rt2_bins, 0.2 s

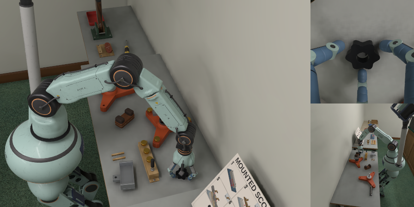R 476 -266 19, 0 0 -100, -55 84 0, 63, tips 0 -40 146, 34 20 147, -34 20 147. Base. Camera 97 -1091 1237, 21 71 -67, 96 -28 1

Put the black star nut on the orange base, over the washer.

0 128 128 128 128 128 128 175 128 137 128 119 123 128 136 123 128 128 128 128
